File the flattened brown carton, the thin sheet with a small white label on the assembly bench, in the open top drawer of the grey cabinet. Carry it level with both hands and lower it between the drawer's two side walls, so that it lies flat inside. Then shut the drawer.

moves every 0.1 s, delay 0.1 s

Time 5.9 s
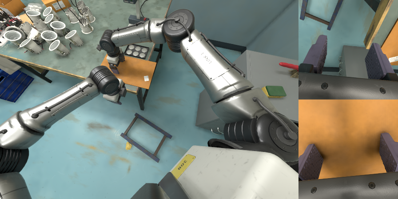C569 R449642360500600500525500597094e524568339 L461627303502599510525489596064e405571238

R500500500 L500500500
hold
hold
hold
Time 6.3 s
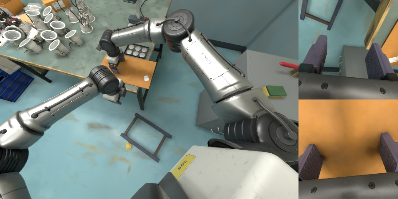C569 R449642360500600500525500597094e524569339 L461627303502599510525489596064e405572238

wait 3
R499501496
R498502491
R495503483
R493503477500499500500
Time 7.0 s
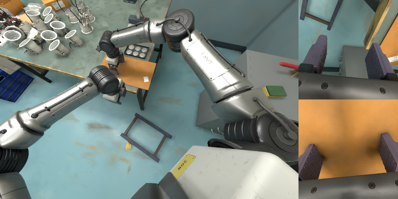C569 R449642358500600500525500597094e524569339 L461627303502599510525489596064e405572237

R493503477
R495503483
R498503491
R500503496
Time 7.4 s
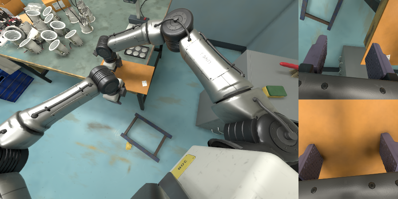C569 R446642350500600500524500597094e522568338 L461627303502599510525489596064e405572238

hold
hold
R501499499500500500470 L500502502
R503495500 L499504506
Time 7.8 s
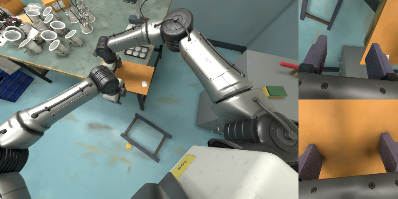C569 R446642350500600500524500597094e522568338 L461627303502599510525489596064e405572237

R510492505499500500500 L498508514
R517492512498500501500 L497510522
R523495516496500501500 L497512526
R526498517496500501500e524497508 L497512526
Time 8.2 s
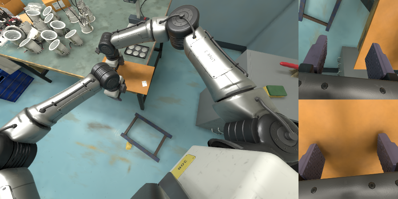C569 R451639353499600498524502597082e526567340 L460630310503599510525490596064e408574240

R527499517496500500500 L497513525500499500500e516507514
R526499516496500500500 L496513524
R524500516497500501500 L496512524
R522505514497500501500 L496516521
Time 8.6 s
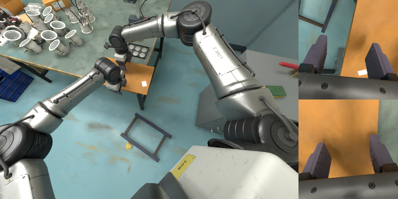C569 R462639360498600492524508597064e536566343 L458636320503599510524490596064e414577246

R514505507 L499513514
R506507502 L499510507
R499505499 L499505502
R499502500
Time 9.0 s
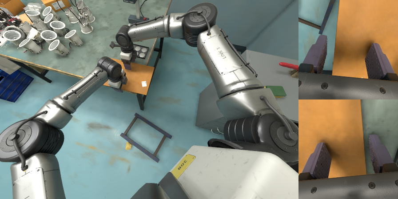C569 R467641363498599490524510596064e541568345 L457641325503599510525490596064e419581249

L500500500
hold
hold
hold
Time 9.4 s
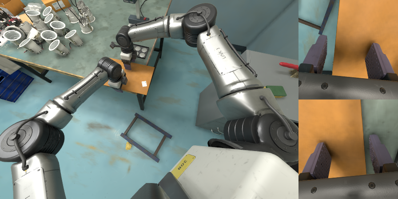C569 R467642363498599490524510596064e541568345 L457641325502599510524490596064e419581249

L500501500
R500501502 L500502501
R500503502 L501504501
R500504501 L500505501
R500504500 L500505500
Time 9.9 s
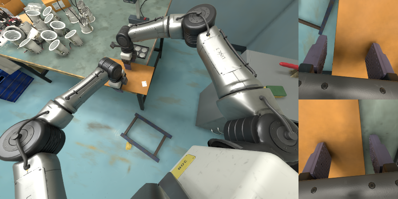C569 R467642363498599490524510596064e541568345 L457642326502599510524490596064e420582249

R500505500 L500505500
R500500500 L500500500
hold
hold
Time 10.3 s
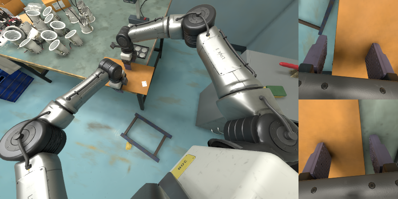C569 R467642364498600491524510597064e541568345 L457643326503599510524489596064e420583249

hold
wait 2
L500500501
R500500497 L501500503
R499500495 L502500505
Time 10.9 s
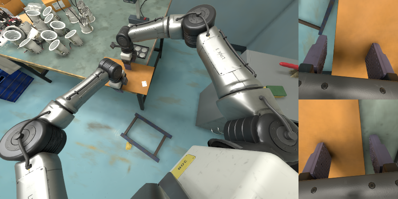C569 R467642363498599490524510596064e541569345 L457643326502599510524490596064e420582249

R498500494 L502500506
R498501494 L502501506
R498501494 L501501505
R499501495499500500500 L501501503
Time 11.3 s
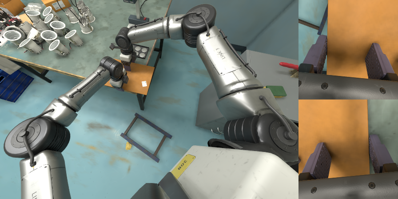C569 R466642361498600491524510596064e541568345 L458643328502599510524490596064e422583251

L501501503
hold
hold
R499496494 L501496503
R499491494 L501490504
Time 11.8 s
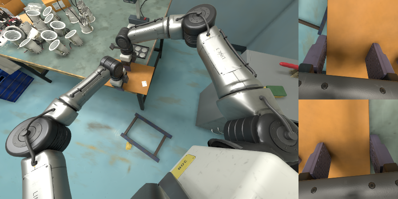C569 R466642361498600491525509596065e541568345 L458643329502600509524490596064e423583251

R500482494 L502481504
R501474494 L505474504
R505468494498498501500 L510467503501498500500
R510466493498496501500e515480501 L517465502501496499500e505479505
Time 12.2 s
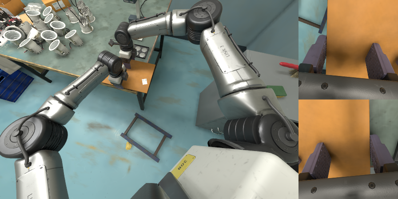C569 R467634361498600491525509596065e543565345 L459635328502600509525491596065e422579251

R518468492498492500500 L529467500501492499500
R525471491498488500500 L540471499501488500500
R527479490498486500500 L543478498501487500500
R525484490498487500500 L540484499501488500500
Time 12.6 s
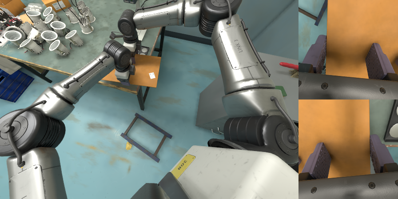C569 R476622360499600491513509599065e552558346 L472622327501600509512491599065e425572254

R517490491498491500500 L528490501501491499500
R510493493497494500500 L517493502502495500500
R504497493 L507496503
L502498503501499500500
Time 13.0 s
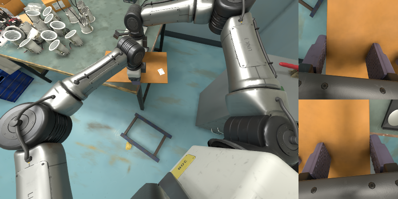C569 R483618359500600491502509600065e561556346 L482619326500600509502491600065e431569257

hold
hold
hold
B500500497
B500499492
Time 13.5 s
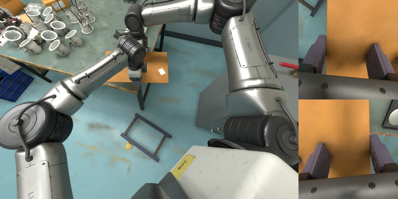C569 R483618359500600491502509600065e561556346 L483618325500600509501491600065e432569258

B501499486
B501499480
B501498474
B502497468
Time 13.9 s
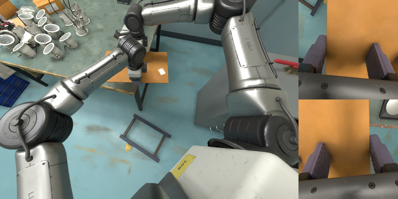C569 R483618359500600491502509600065e560556346 L483618326500600509501491600065e431569257

B502497462
B502496457
B503496452
B504496447
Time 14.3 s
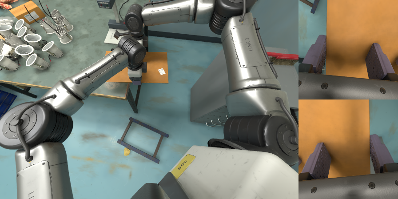C569 R483618359500600491502509600065e559556347 L483618325500600509501491600065e431569256

B504495442
B505495438
B506495434
B507494430
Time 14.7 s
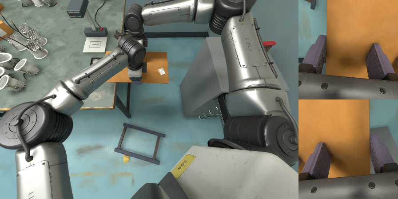C569 R483618359500600491502509600065e558556347 L483618326500600509501491600065e430569255

B508494426
B509494422
B509494419
B510494418
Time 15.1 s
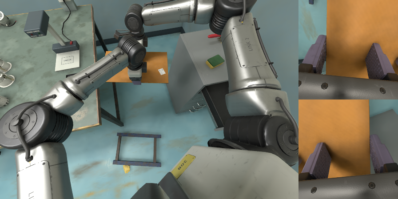C569 R483618359500600491502509600065e557556347 L483618326500600509501491600065e430569254

B511495416
B512495414
B512496412
B512497411
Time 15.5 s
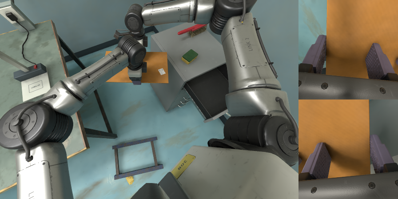C569 R483618359500600491502509600065e557556347 L483618325500600509501491600065e430569254

B513498411
B513498410
B513499411
B513500412
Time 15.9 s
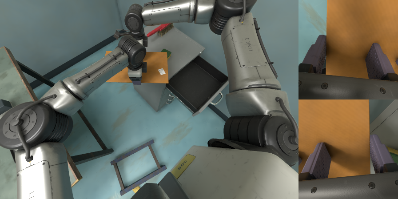C569 R483618359500600491502509600065e561556346 L483618325500600508501492600065e432569258

B513501413
B513502414
L499500504 B512502416
B511503418
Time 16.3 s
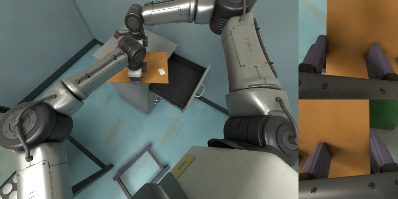C569 R483618359500600491502509600065e561556346 L483618326500600509501491600065e432569258

B510504421
B509503425
B508503428
B507504431
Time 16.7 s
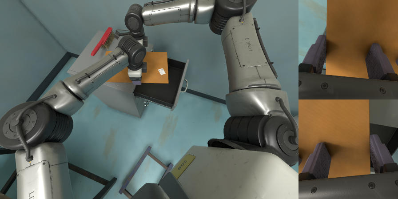C569 R483618359500600491502509600065e558556347 L483618325500600509501491600065e431569255

B506504435
B506504440
B505504444
B504504449
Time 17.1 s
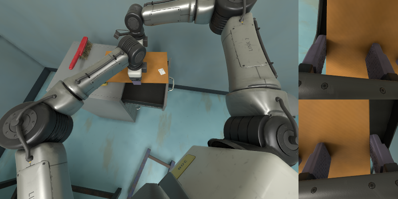C569 R483618359500600491502509600065e561556346 L483618326500600509501491600065e432569258

B503503454
B503502459
B503502465
B502502471
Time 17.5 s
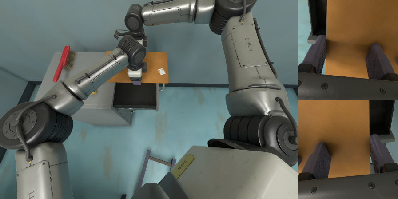C569 R483618359500600491502509600065e560556347 L483618326500600509501491600065e431569257

B501502476
B501501482
B501501488
hold
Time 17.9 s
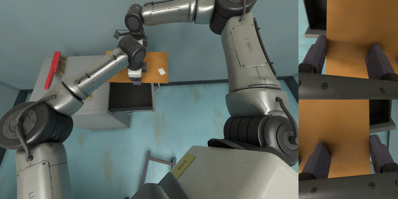C570 R483618359500600491502509600065e561556346 L483619325500600509501491600065e431569257

hold
hold
hold
hold
